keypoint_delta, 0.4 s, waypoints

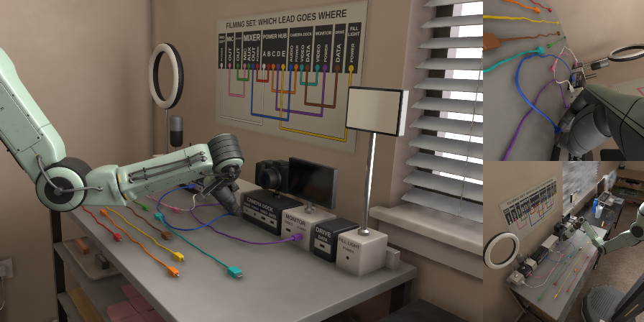R -15 372 1083, 42 83 37, -54 -11 84, 0, tips 18 42 149, 21 69 151, 8 54 76, -14 52 68. Base. Camera 1217, 1 22 98, 100 -3 0

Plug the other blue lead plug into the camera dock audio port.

R509501505498500505502501497t502508498i501492498m500500500r500500500 B500500500
